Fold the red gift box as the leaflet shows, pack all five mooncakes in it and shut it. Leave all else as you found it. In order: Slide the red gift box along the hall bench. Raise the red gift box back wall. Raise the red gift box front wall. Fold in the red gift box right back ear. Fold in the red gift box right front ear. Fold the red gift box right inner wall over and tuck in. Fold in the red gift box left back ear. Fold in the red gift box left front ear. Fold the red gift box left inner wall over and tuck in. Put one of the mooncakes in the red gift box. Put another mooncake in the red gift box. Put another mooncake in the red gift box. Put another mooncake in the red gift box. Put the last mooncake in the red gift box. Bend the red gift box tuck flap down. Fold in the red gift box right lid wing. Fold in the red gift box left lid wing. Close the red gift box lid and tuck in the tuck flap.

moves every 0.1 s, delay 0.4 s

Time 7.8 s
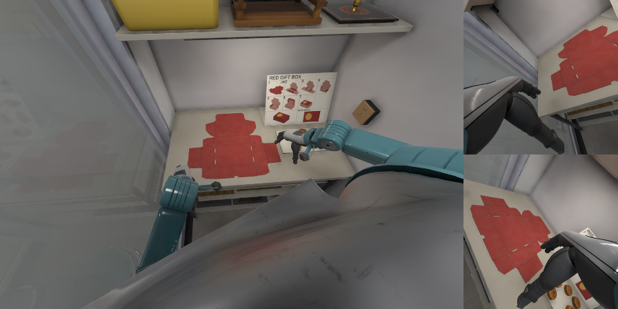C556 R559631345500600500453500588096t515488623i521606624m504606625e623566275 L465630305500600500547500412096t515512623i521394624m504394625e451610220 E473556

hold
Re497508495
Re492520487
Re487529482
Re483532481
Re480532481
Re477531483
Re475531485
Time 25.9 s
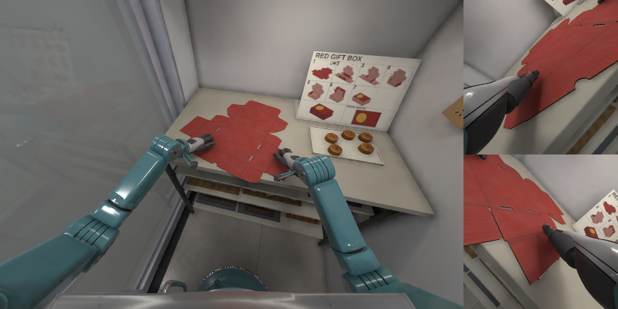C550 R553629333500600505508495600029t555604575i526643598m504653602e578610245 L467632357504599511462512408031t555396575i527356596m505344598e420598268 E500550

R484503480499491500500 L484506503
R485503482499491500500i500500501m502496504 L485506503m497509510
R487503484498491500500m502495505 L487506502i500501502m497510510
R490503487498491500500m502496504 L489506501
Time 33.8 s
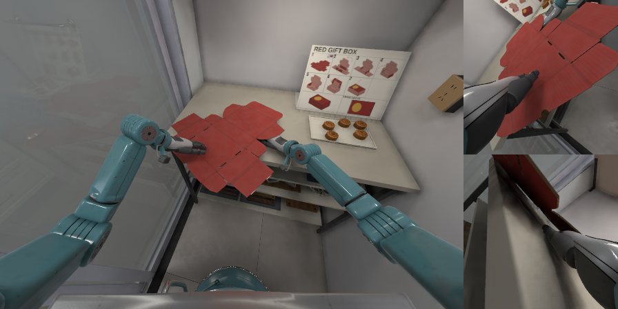C550 R545637374489590541446460574028t555604575i526641600m505653602e591593272 L459617340489598485440482422029t555396575i527357597m504347602e419594272 E500550

Ri500503496 L501515502
Ri500502497 L500515502
Ri500500499 L500516502
L500515501m500503503
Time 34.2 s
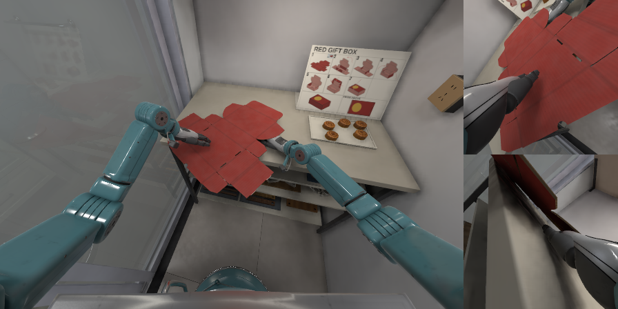C550 R545637374489591541446460574028t555604575i527641600m505653602e591594272 L461618348487598483439479424029t555396575i527357597m504347602e423591279 E500550

Ri500502497 L500511500m500504505
Lm500504505
Ri500503496 Lm500506508
Ri500503495 Lm500505506
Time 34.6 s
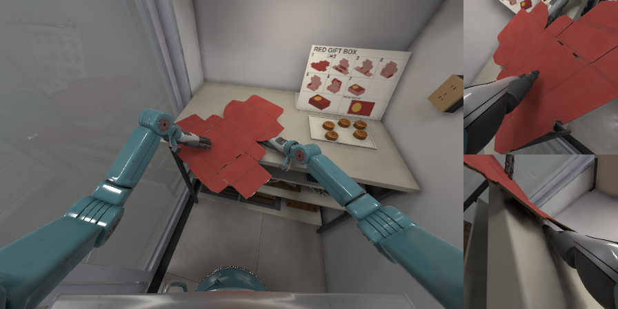C550 R545637374489591541446460574028t555604575i527641600m505653602e591593272 L461623350488598485439481423031t555396575i527357597m505344598e423592277 E500550

R496500500500502500500i501504495 L500507499m500506507
R490500500500505500500i501504494 Lm500507508
R485500499500508499500i501503496
R484499500500510499500 Lm500508510
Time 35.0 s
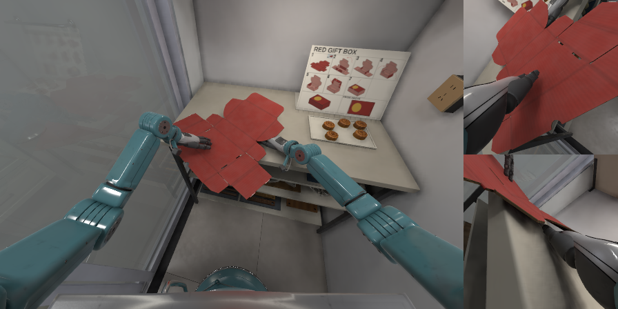C550 R545637375489590541446460574028t555604575i526641601m505653602e591593272 L461624350489599487439484423031t555396575i527357597m505343597e423593276 E500550

R481495497500508501500 Lm500509511
R476488490499505503500 Lm500508510
R474483487497500505500 Lm500509511
R477482488497495505500 Lm500510511
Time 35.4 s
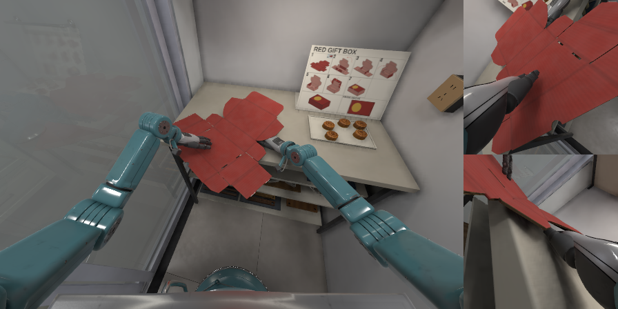C550 R542637374491591542451460577029t555604575i527642599m505653602e586597270 L461624350490599488439484423031t555396575i527357597m504343598e423593276 E500550

R481483491497492505500t500501500 Lm501510511
R482486492497490504500 Lm501511511
R482489492498489503500 Lm501510510
R482492490499489502500t504499498 Lm501509509
